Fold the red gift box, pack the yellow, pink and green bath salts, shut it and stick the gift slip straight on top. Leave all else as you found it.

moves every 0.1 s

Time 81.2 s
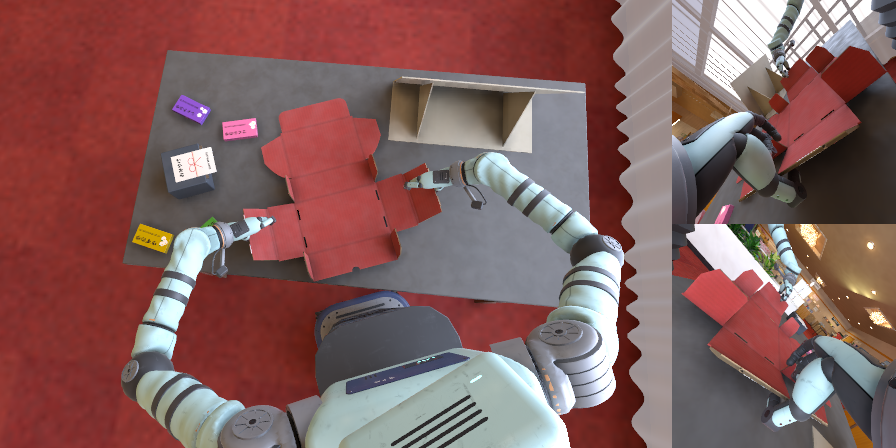C578 R551754322470595501405470502029t513511591i513567591m505537562e631699270 L452754296526595516419531451029t513489591i513432591m505463562e411696212

R472473492 L528473506
R472477492 L529477507
R476484493 L524484506e500492513
R500498499 L500498499
R525510506 L475511492
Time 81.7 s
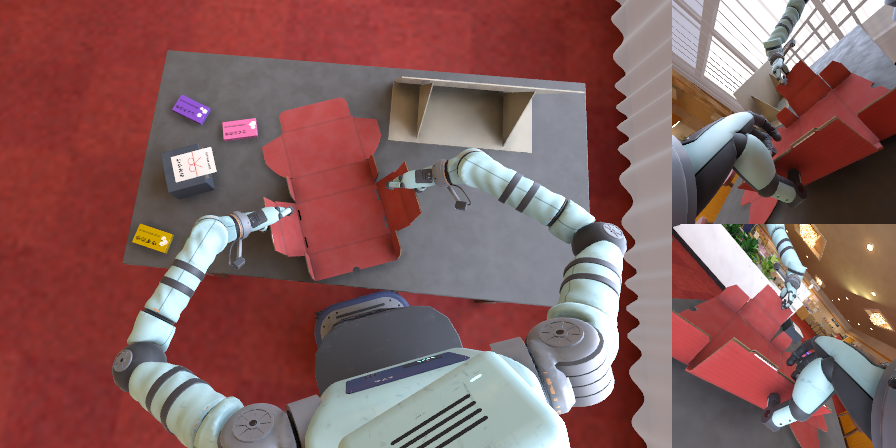C578 R541746320469595501405469502029t513511591i513567591m505537562e630695275 L462746299527595515419531451029t513489591i513432591m505463562e409691216

R530515506 L471516491
R524516504 L477516492
R520516504 L480515494
R519514505 L481514494
R520506505 L479507493500501501500
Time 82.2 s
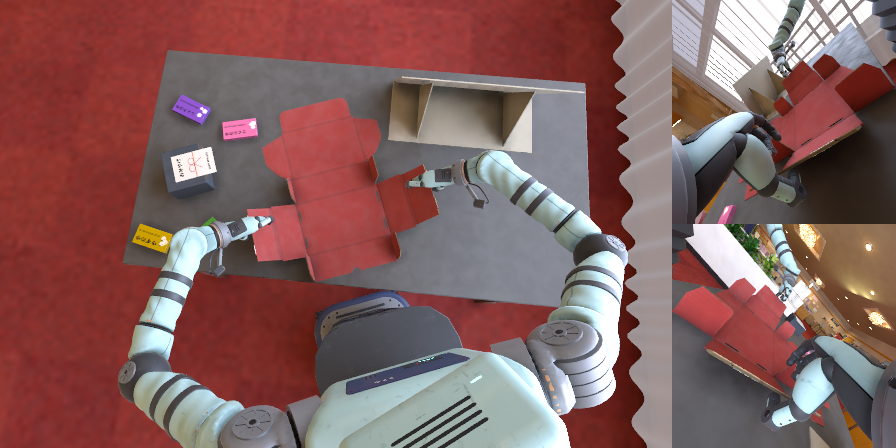C578 R554755323469595501405469502029t513511591i513567591m505537562e631699270 L449755295527595516419531451029t513489591i513432591m505463562e410696211

R518497504 L476498492500503500500
R510488501500500499500 L471491487501508499500
R499484498500500498500 L466488483501513499500
R483488495500500495500 L463486481501517499500
R469494492500499491500e490488520 L464486481501517498500e502499509
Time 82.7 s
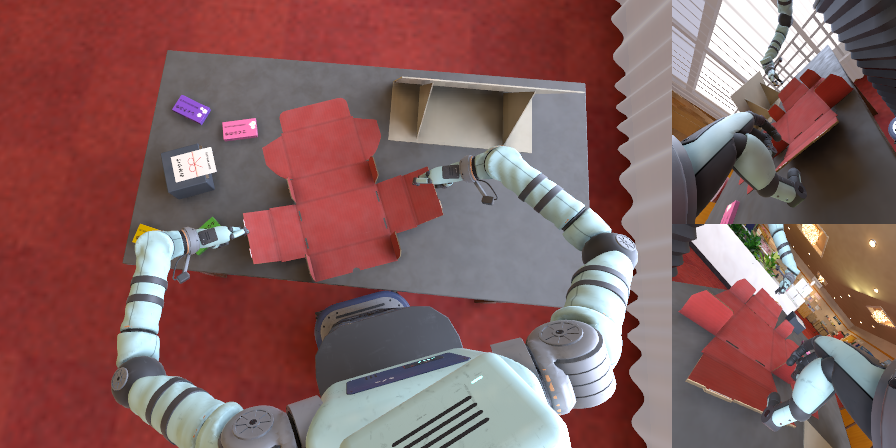C578 R556751324473596501404473502028t513511591i513567591m505537562e633695271 L432751288531594512411533467029t513489591i513432591m505463562e408692211

R458501489499499487500 L478492488500510499500e504504506
R452505487499499485500 L493498495499504500500
R452508486500499486500
R457512487500500489500 L501498499
R465516489500500493500
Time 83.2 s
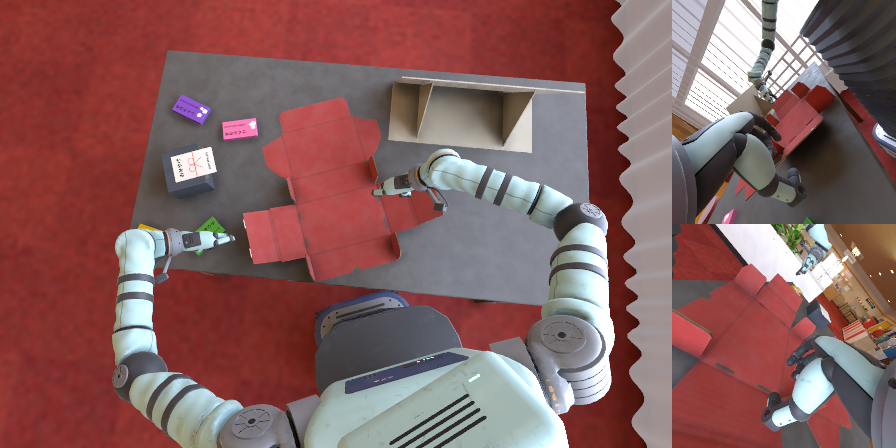C578 R532755317497600499400497500028t513511591i513567591m505537562e618692285 L426749285533594509409534476029t513489591i513432591m505463562e409693212

R472519492
R478519493501500499500
R482516494
R488511496
R492507497
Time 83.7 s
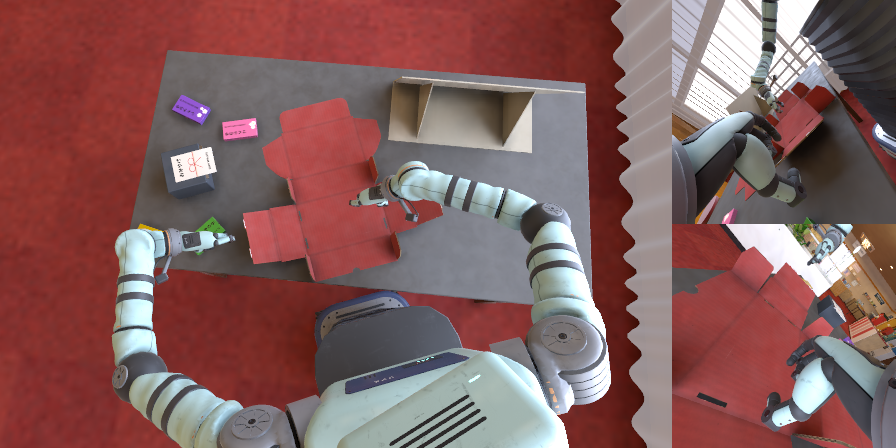C578 R520765314501600500400501500028t513511591i513567591m505537562e605698286 L426749284533594509409534476029t513489591i513432591m505463562e409693212

R496503498
hold
R502499499
hold
hold
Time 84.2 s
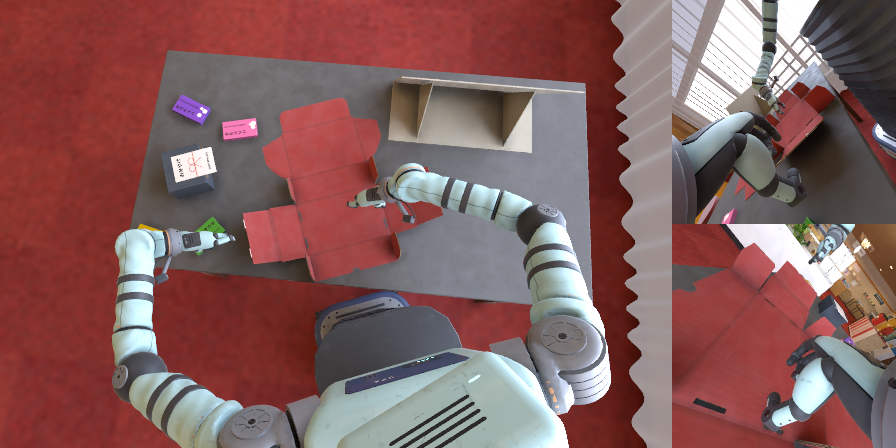C578 R519766314500600500400500500028t513511591i513567591m505537562e604699285 L426749284533594509409534476029t513489591i513432591m505463562e409693212

hold
hold
hold
L502498499
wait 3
Lt500500501i500500502m500500501
Lt501504506i500495508m499499510
Lt501510512i502487513m499491527
Lt499517512i503483511m498467540
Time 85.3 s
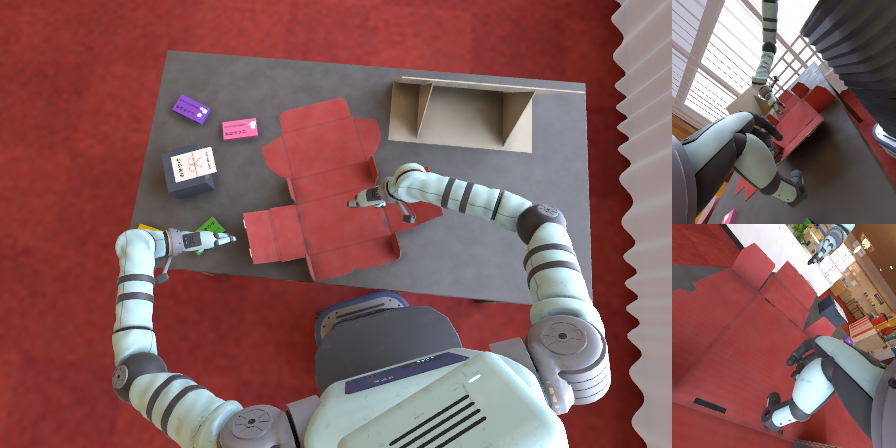C578 R519766314500600500400500500028t513511591i513567591m505537562e604699285 L426749284533594509409534476036t514493596i513426600m504463573e409693212

Lt500517507i504487505m499450532
Lt501512502m499461517
Lt500505499i502498499m500476502
Lt499502499m500489499
hold
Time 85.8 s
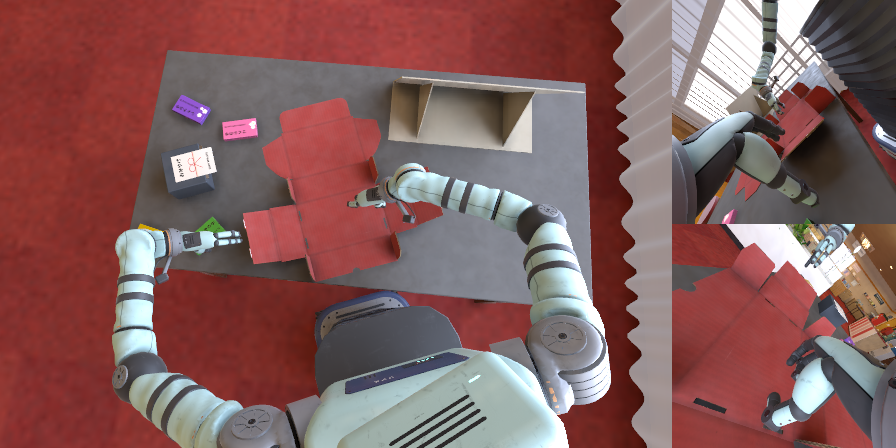C578 R519766314500600500400500500028t513511591i513567591m505537562e604699285 L426749284533594509409534476081t513509603i517415605m503414605e409693212

Lm500496500
Lt500501500
hold
hold
hold
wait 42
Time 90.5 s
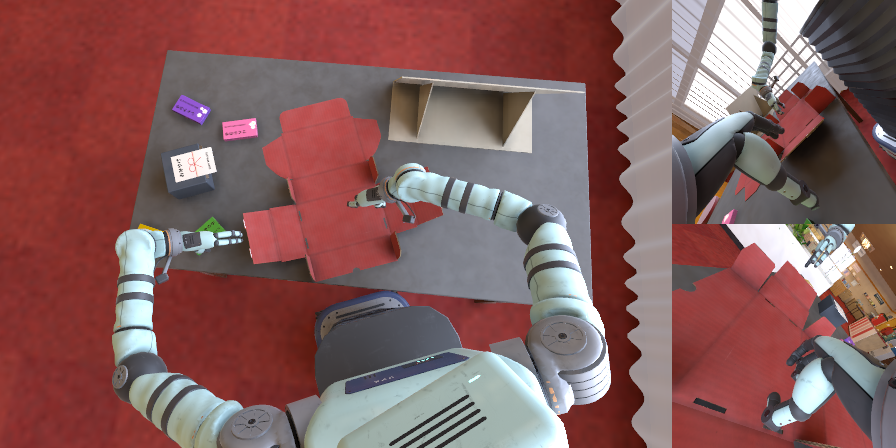C578 R519766314500600500400500500028t513511591i513567591m505537562e604699285 L426749284533594509409534476081t513511603i517413605m503410605e409693212

R502511498 L502501500t500492501i500503500m500504500
R503522497 L503506500t500486501i500509500m500509500e506508504
R502519497 L505515501t500484501i500511500m500512500e511515507
R501512499 L505523503t500487500m500512500
R500509499 L506526504t500488500i500508499m500512500
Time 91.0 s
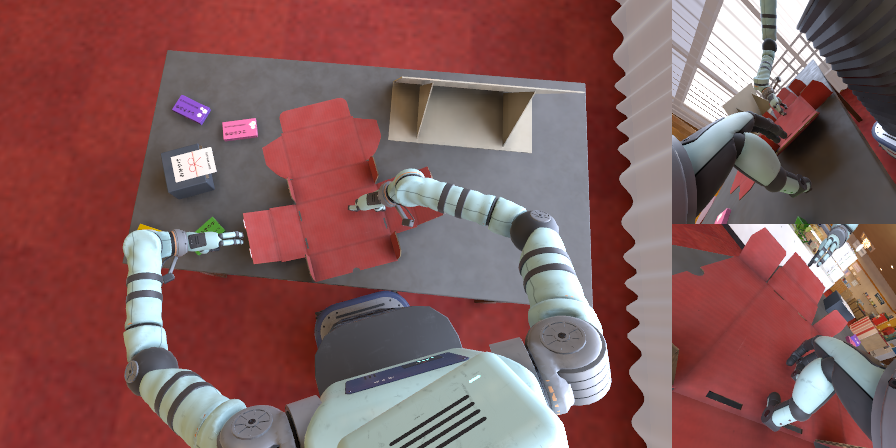C578 R520775313500600500400500500028t513511591i513567591m505537562e602703283 L428756285533594509409534476060t513495604i517424605m503422605e413698215

R501508499 L507526504t500493500i500511500m500512500
R501507499 L509516504t500494500i500504500m500501500
R501507499i500501501 L511504504t501482497i500510499m500504499
L512495504t500499500i500503500m500503500
L512489504t500490498i500509499m500507499
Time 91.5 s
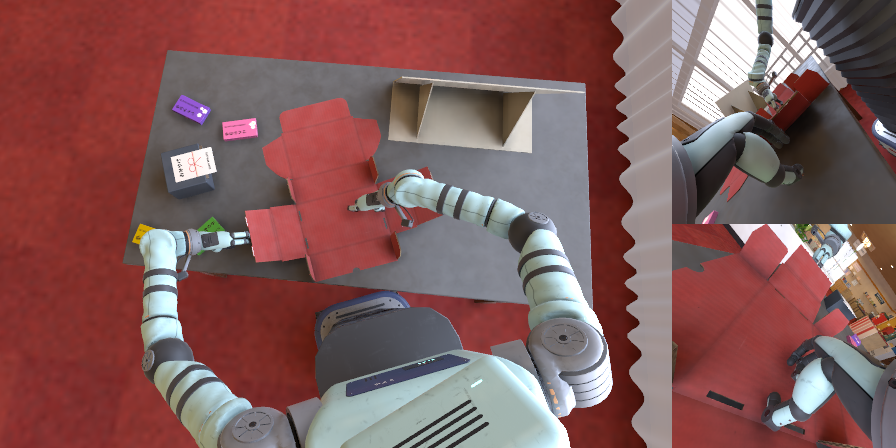C578 R519775313501600501400501500028t513511590i513567591m505537562e601704283 L433763287533594509409534476033t513479603i517436605m504432605e417702218

L512485504t499507501i500499500m500503500
L514482504m500500501
L520479505
L526480507500500499500
L520502506501500494500t500502500
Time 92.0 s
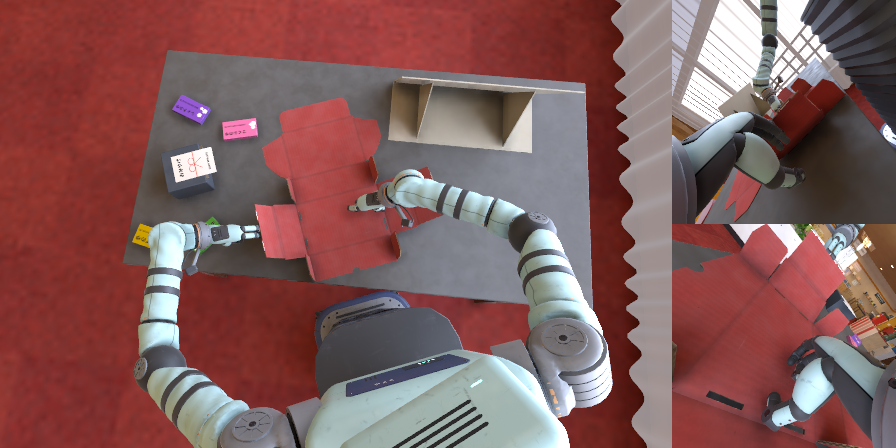C578 R519775313501600501400501500028t513511590i513567591m505537562e601704283 L442753290533594509409534476038t512486604i517435605m504435606e415700215

Ri499502502 L512526503503500489500
L515534503504497485500
L522529505505495483500t500502500i500498501m500498500e536527512
L525512505505496484500e533523509
Rt499499500 L525495505504499486500t500502500i500498500m500496499e525516505
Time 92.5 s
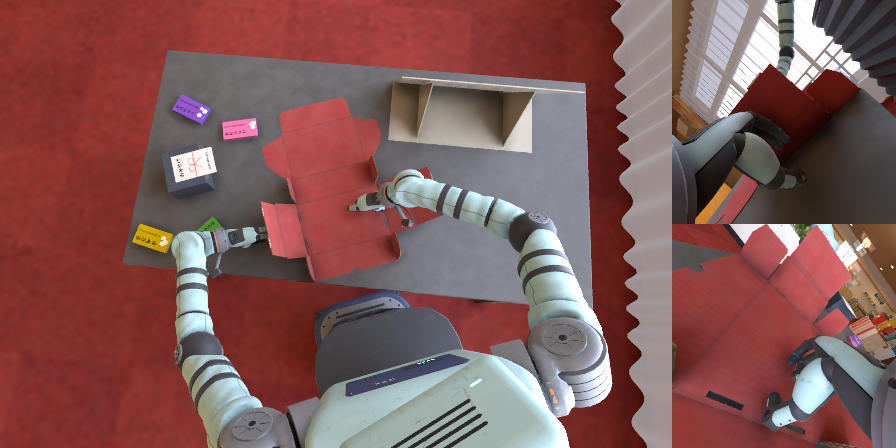C578 R519775313500600501400500500028t513511590i513567591m505537562e601704283 L453766293557580518424560476042t512488604i517433606m504434606e430712221

L524484507503503489500t500503501i500498500m500495500e519510505
Ri499503502 L525478508502505492500t501502500e513506505
L523477507t501504500i500496500m500492500
L522480506500501500500t500502500i500498500
L522485506499501506500t500505500i500494500m500491499
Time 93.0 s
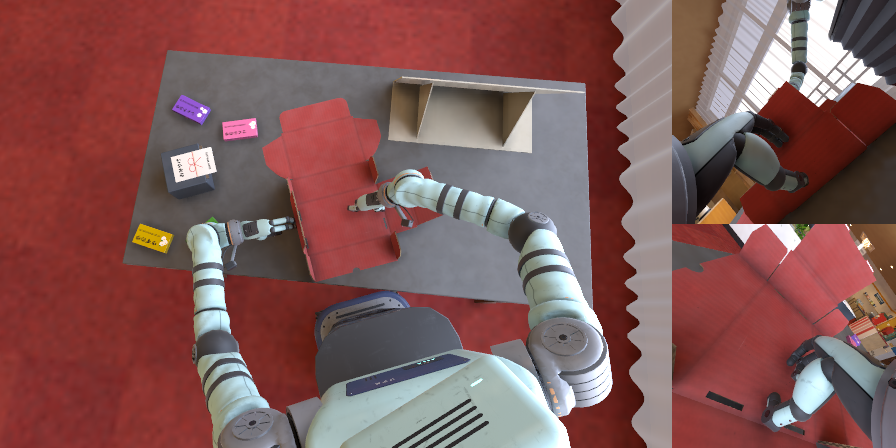C578 R519775313500600501400500500028t513511590i513567591m505537562e601704283 L466756296566573517430569481050t513491605i517430605m503428605e436716221

Ri499504503 L522489506497501512500t500502500i500497500m500494500
L522494506496500515500t500505500i500494500m500491500
Rt500500501 L522499506496499517500i500497500m500494500
L519503505496500518500t500506500i500495500m500492500
Ri499505502 L517505505496500518500
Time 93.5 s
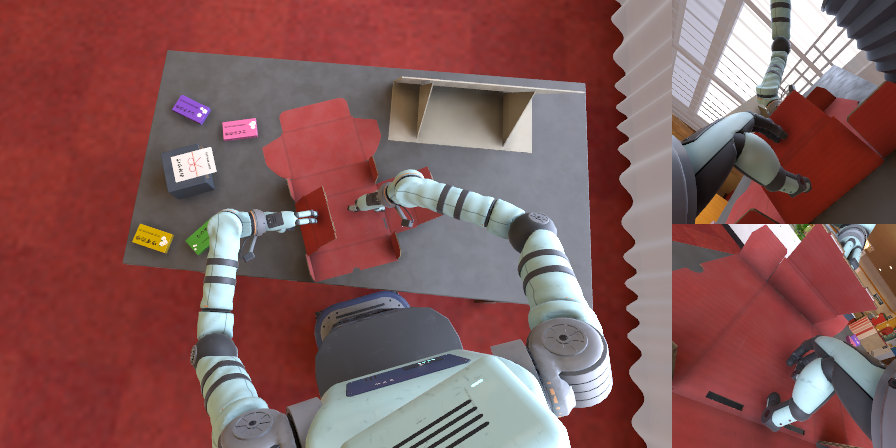C578 R519775313500600501400500500028t513511591i513567591m505537562e601704283 L477754299543590511413544477063t513497605i517424606m503419605e435716221

L519504506496500514500
Rt499500500 L520502507497500510500m499499500
R501508499 L519503507498500508500m499501500
Ri499505502 L518505505498500508500m500502500
L516506504498500508500m500503500
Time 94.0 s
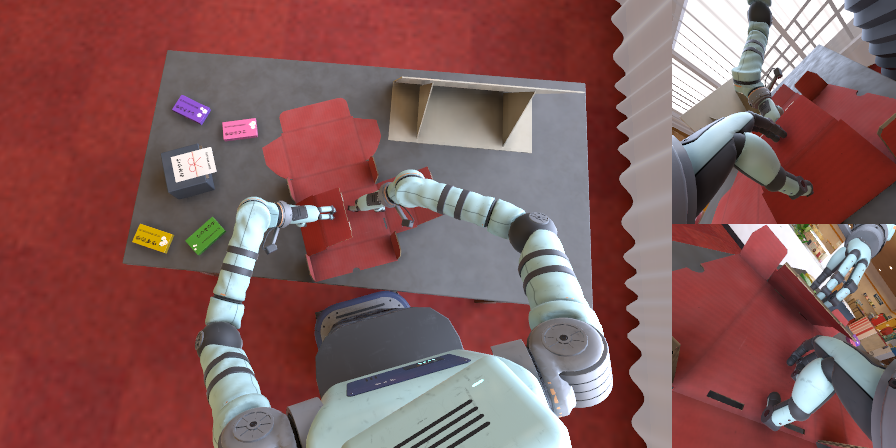C578 R519775313500600501400500500028t513511591i513567591m505537562e601704283 L487757302523597506406524475068t513500605i517422606m503418605e438715227

L509504503499500506500
L486491497500500500500m500502501
Rt499499500 L462478490501500495500
L451471486501500493500
L452469487501500494500m500502500
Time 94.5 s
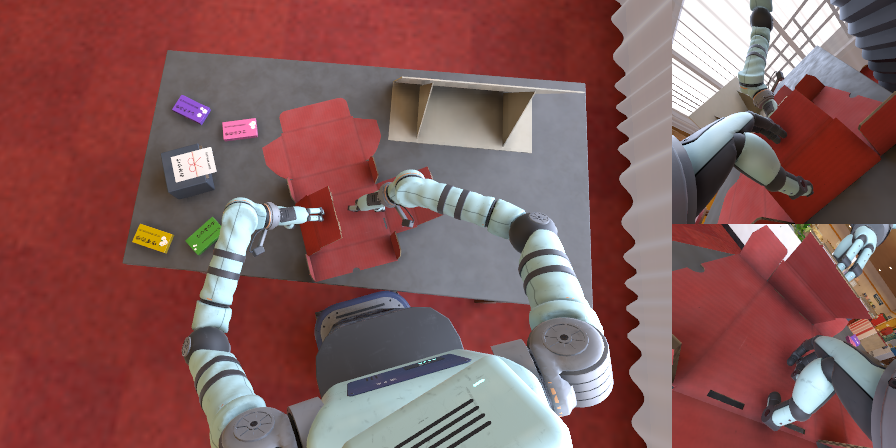C578 R520775313500600501400500500028t513511590i513567591m505537562e601704283 L476751299524597506406525475066t513500605i517422606m503421606e430712222

Ri499505503 L457468489500499497500
L465469491499498500500t500498500i500502500m500502500
L481473495498494504500t500492500i500507500m500507500
Ri499506503 L496477499497490507500t500495500i500502500m500504500
L506480501496487508500t500490500i500506500m500504499
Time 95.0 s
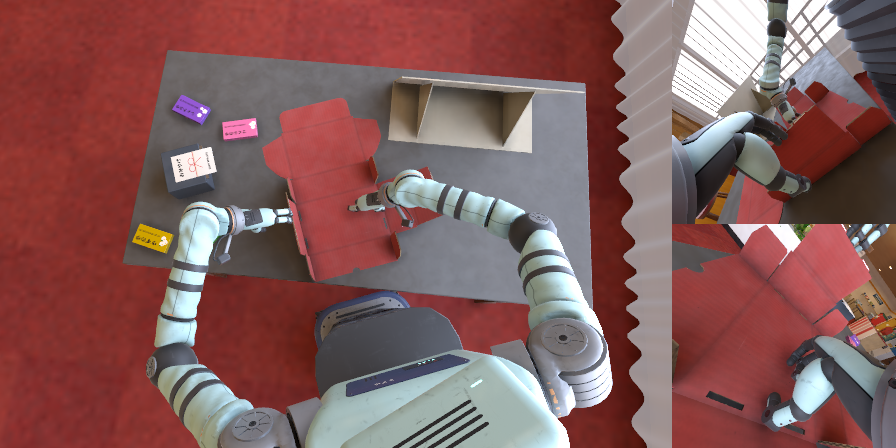C578 R519775313500600501400500500028t513511590i513567591m505537562e601704283 L462736295520598507408521466056t513495605i517426606m503426606e418704216

L513483503496485508500t500499500i500501500m500502500
Rt500499501 L521486506496485508500t500496500i500504500m500505500e500495509
Ri499507503 L530489510496487507500t500498500i500504500m500505500e507498518
L542493516497488505500t500497500e517501528
R502505497499500500500 L552498520498489504500t500490499i500506499m500504499e526505535
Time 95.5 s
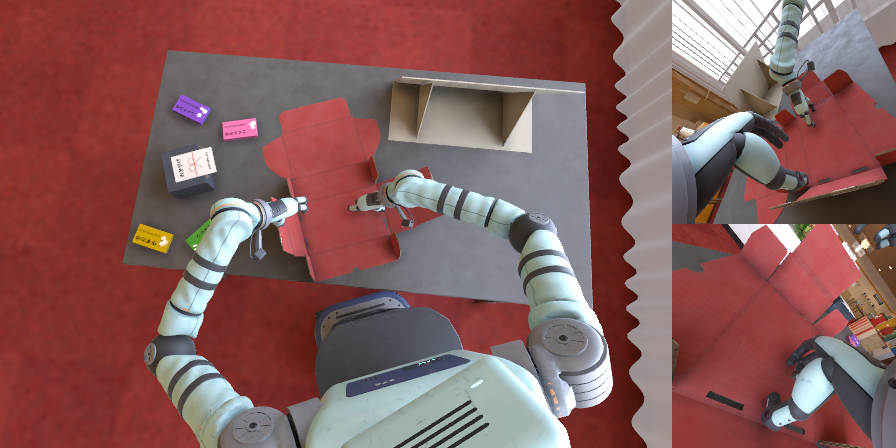C578 R519775313500600501400500500028t513511591i513567591m505537562e601704283 L475729299504600503419505442046t513490605i517431606m503432605e420701224

R505491485499499501500 L553503520498491503500t502475495i500515498m500509499e531507534
R509475471499497502500t499498500 L548510518498493502500t500496500i500503500m500502500e533508528
R510462465500496503500t500500499i500500499 L536519512499495502500t500507501i500496501m500498501e530511516
R511458463500497503500i500495498 L525528506500497501500
R511459463500497504500i501495498 L514537503
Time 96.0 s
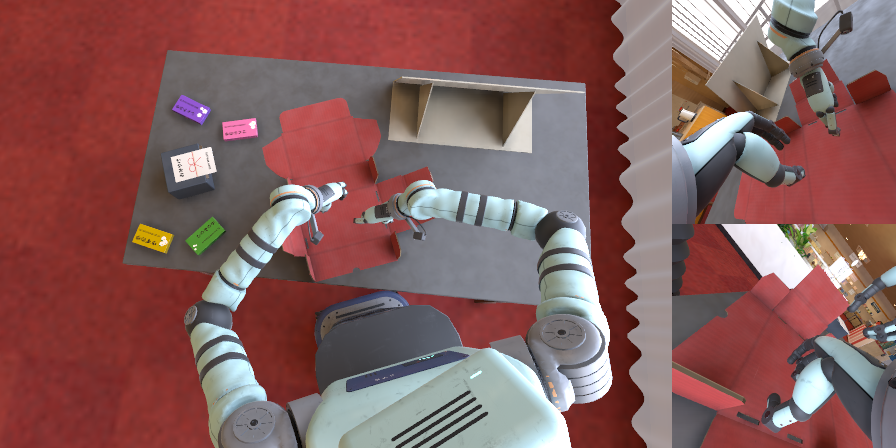C578 R524762300496600500400496496031t513511591i512572593m505537562e615699281 L498738309500600499426499433039t513485605i517434606m503434605e436706237

R511462464499496504500 L507543502
R513471463498495504500i500498499 L504546502
R517482462499494505500 L503543502
R519495462499494506500 L502526500
R517505464498494506500 L501509499
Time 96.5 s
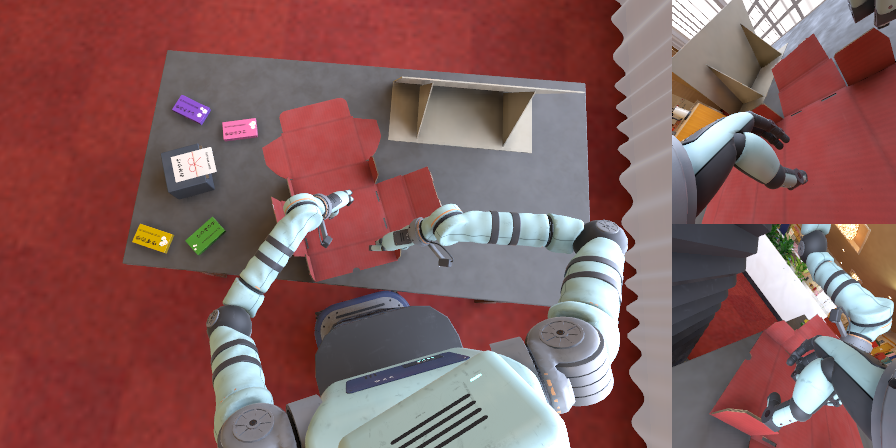C578 R532750280487599499402486488029t513511590i513568591m505537562e631694275 L501759310500600500426500433043t513488605i517432606m503433605e444713234

R510511472499496504500
R502514483
R497513491499499500500 L498499499
R497510495
R498505497
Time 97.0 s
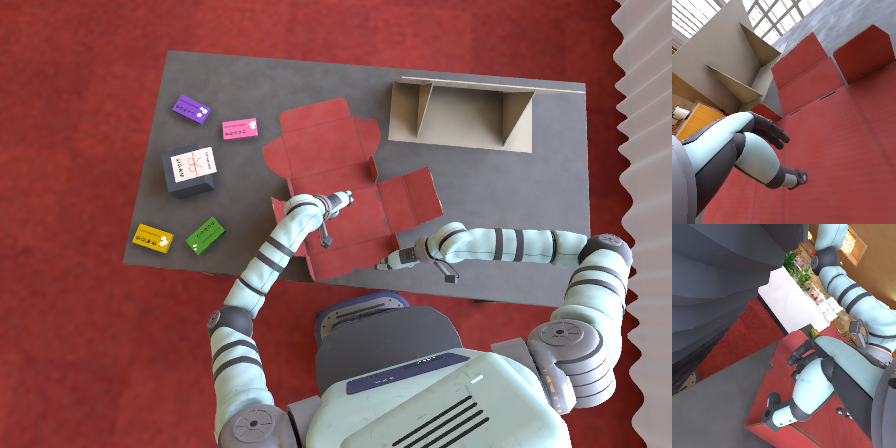C578 R534757272483598497403483484029t513511590i513568591m505537562e633698269 L500760310500600500426500433043t513488605i517432606m503433605e444713234

hold
hold
hold
hold
hold
R498499499 L499499499
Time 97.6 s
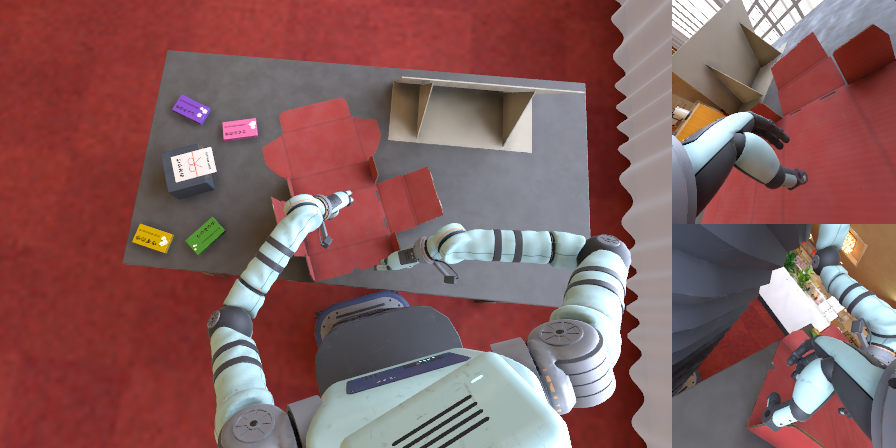C578 R534757271483598497403483484029t513511590i513568591m505537562e633698269 L500760310500600500426500432043t513488605i517432606m503433605e444713234

R498499499
L499498499
hold
hold
R499508501 L499513499500499500500
R498517503 L499527499
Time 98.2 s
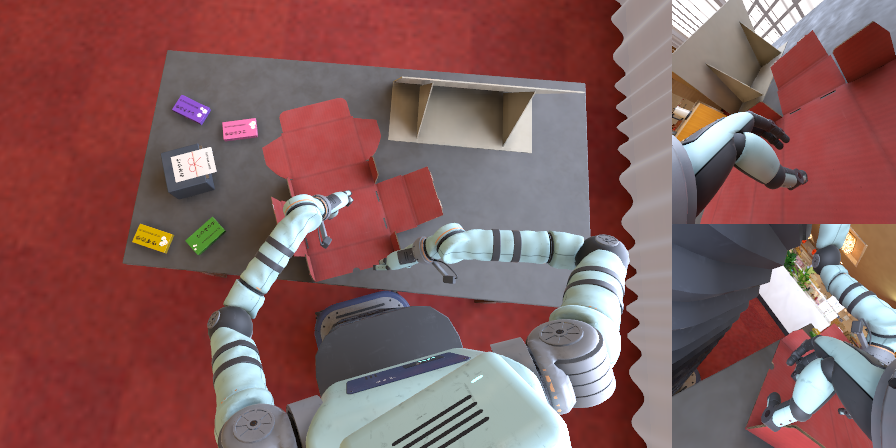C578 R533759272483598497403483484029t513511590i513568591m505537562e632699269 L500762310500600500427500432043t513488605i517432606m503433605e444714233

R498518504 L500526499
R499514504 L500520499
R499507504 L499515499
R498501504 L500511499
R498499504501500500500 L499510498i500499500
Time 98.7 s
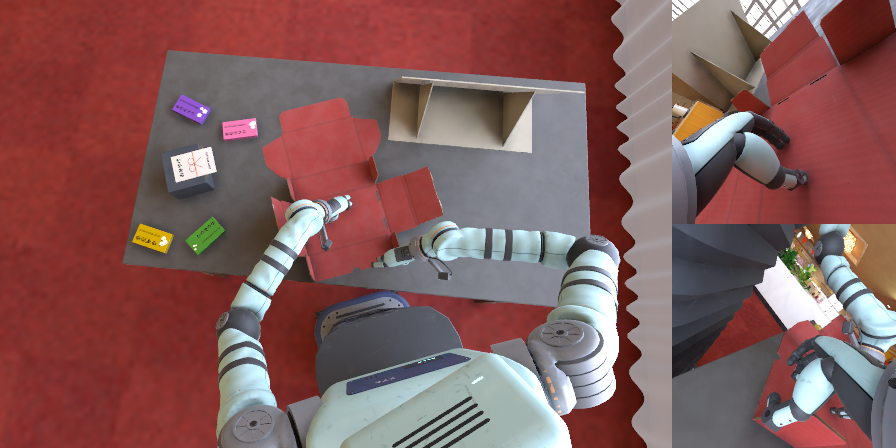C578 R532765274483598497403483484029t513511590i513568591m505537562e629701270 L500771310500600500427500432043t513489605i517434606m503434605e448716233

R499499506 Lm500498500
R498494509500500502500e500499502 Li501498500
R497488510499500503500
R496485512499500504500 Li501498500
R496484514499499504500 Lm501498501
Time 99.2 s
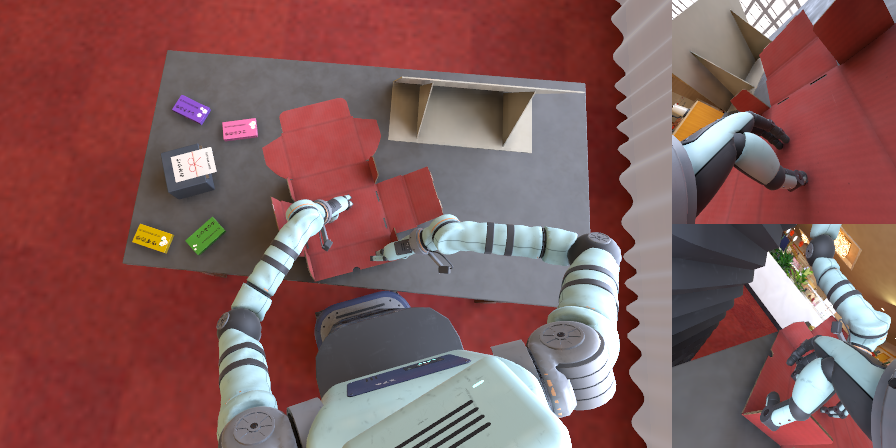C578 R531761278479598496404479484029t514511591i513568591m505537562e629699272 L500771310500600500427500432043t513489605i517433605m503433605e448716233

R495485515499499504500 Li501498500
R494486517499500505500
R494487520499500506500t496501500 Lm500498501
R494489522500500505500 Li501497501m500497501
R494492523500499505500t495501500
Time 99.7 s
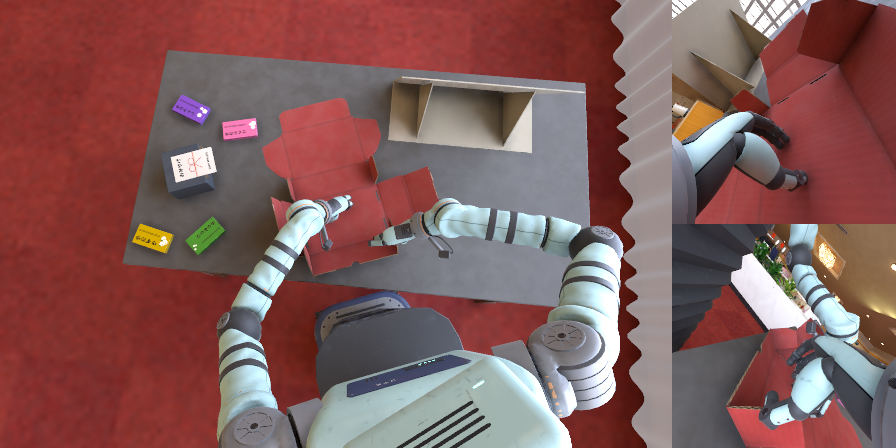C578 R528754287470595495406470484029t515511591i513568591m505537562e628697275 L500771310500600500427500432044t513489605i518433605m504433605e448716233

R493494523499499506500
R493497522499500506500t495500500 Lt500500499i501497500
R494500521499500505500t495500500
R495502520499500505500
R495504520499500505500
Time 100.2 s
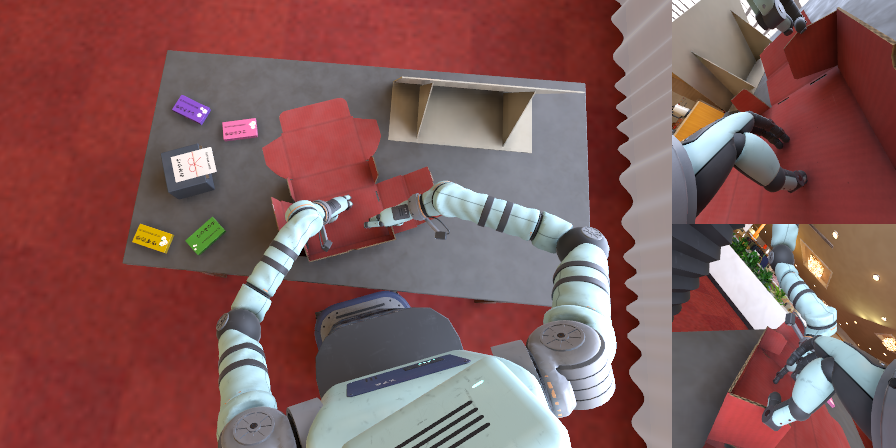C578 R525753298461592493409461485028t512512591i513568591m505537562e623701275 L500772310501600501427501432044t513489604i518433605m504433605e448716233

R495506518499499505500t497499500 Lt499500501
R496506513500499505500
R500498498
R505491482
R508489470t500499500 Lt499500501i500497501
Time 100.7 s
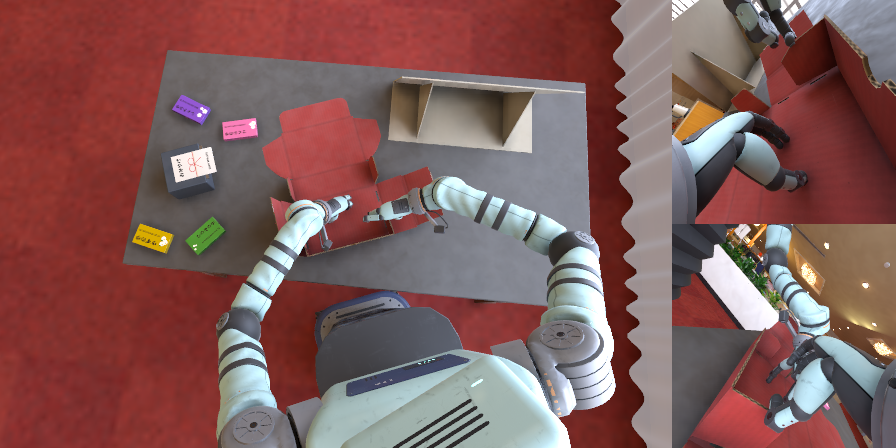C578 R524752300456590493412456485028t510511591i513568591m505537562e623704272 L500772310500600500427500432044t513489604i518433605m504433605e448716233

R510490467t501499499 Lm500496502
R513486479t502499499
R515480495t502500500
R515477506499500500500t502500500e515481502 Li500496500m500496501
R514479512e511482504
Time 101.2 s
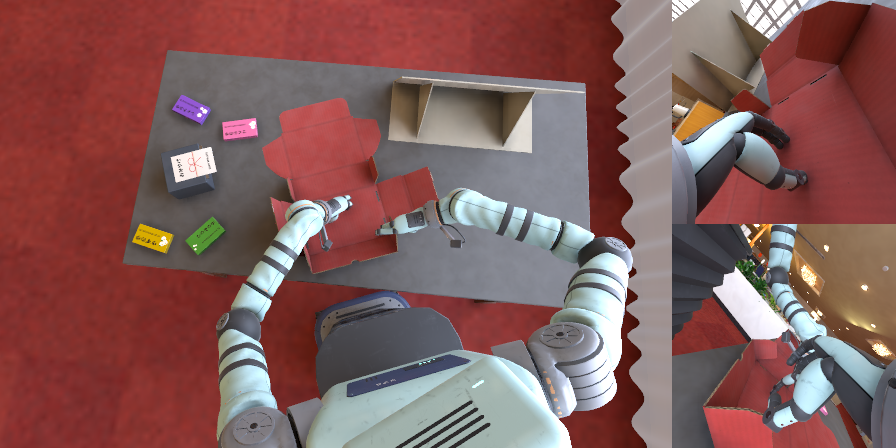C578 R532744292456590493412456485029t512511590i513568591m505537562e634697269 L500771310500600500427501432044t513489605i518433606m504433605e448716233

R510484511
R506488508
R503493505
hold
Lt499501500
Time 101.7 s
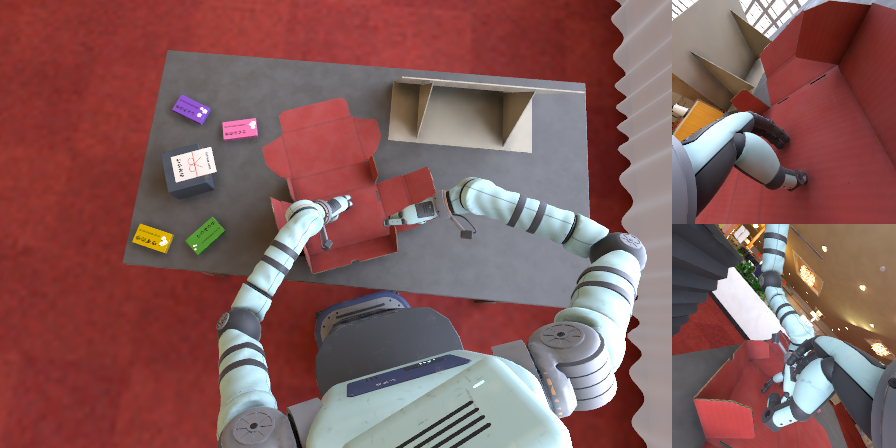C578 R535738295456589492412455485029t513511590i513568591m505537562e636693270 L500771310500600500427500432044t513489604i518433605m503433605e448715233

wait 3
Li500495500
R499500502 Lm500495501
hold
hold
Lm500495502
hold
hold
Rt501499503i500502504m500500504
Rt503493510i501509511m499502518
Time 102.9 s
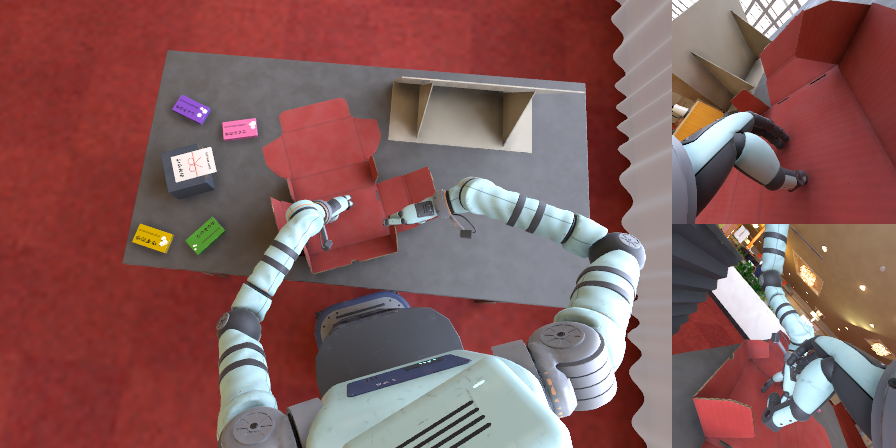C578 R535739295456589492412455485029t513511591i513568592m505537563e636693270 L500771310500600500427500432045t513489604i518431605m503433605e448715233

Rt500486513i502517513m499519536 Li501498501
Rt498482510i503518508m499546538
Rt499486504i505511502m499546525 Lm500494502
Rt500492500i502504500 Lt499501501i501499500
Rt500496499i502501500m500518500
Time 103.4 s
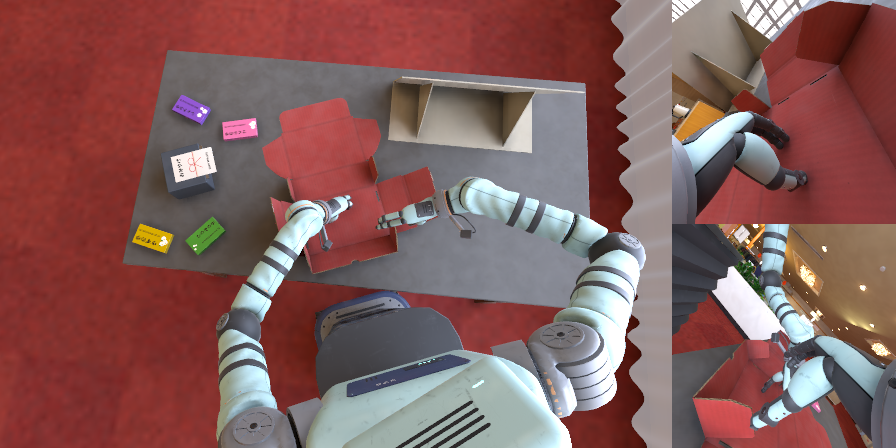C578 R535739295456590492412455485081t513491604i517589604m503581606e636693270 L500771310501600501427501432045t513489604i518431606m503433605e448716233

hold
Li500500499
hold
R499499502499501500500t500507501i500497501m500497500 L499508498i500501500m500493501
R496500511491509501500t500510501i500492501m500491500 L501500496500502500500
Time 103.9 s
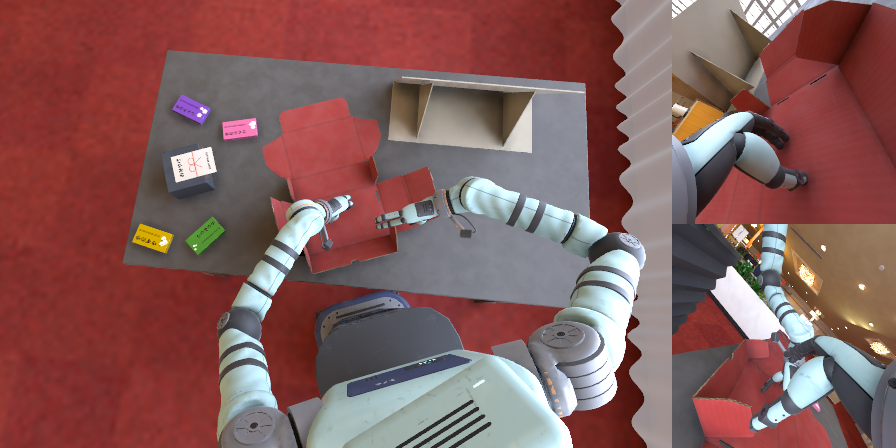C578 R535739296456589491412455488081t513493604i518588605m504588605e636693270 L500771310500600500427500432045t512489605i518431605m503432605e448715233

R493501520484517501500i500489501m500488500 L505492492500505500500i499502500
R492501522481520501500t500506500i500495500m500494500 L514490486500510499500t500501499
R493500521480520501500t500504500i500496500m500495500 L520491480500514499500t501499499m500502499
R493500520480521501500t500506500m500499500 L519496480500513500500m500505499
R492501520481521501500t500516501i500490501m500494500 L514501485500510500500m500505499
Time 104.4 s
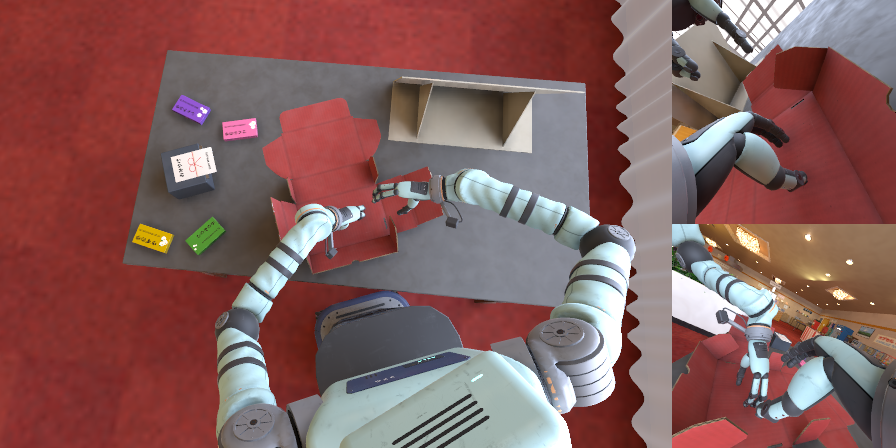C578 R531740309448582477417459538062t513503604i517578606m504578605e632694273 L508769302500600500415500448045t512489604i517433605m503430605e447716232

R492502521481521501500t500502500i500499500m500499500 L507506492500506500500
R492502522481521501500t500497500i500500499m500499500e492489515 L502509497
R492501522481521501500i500503499e491485518 L500509499
R493501522481520501500e489482520 L499509499
R493501521480520501500
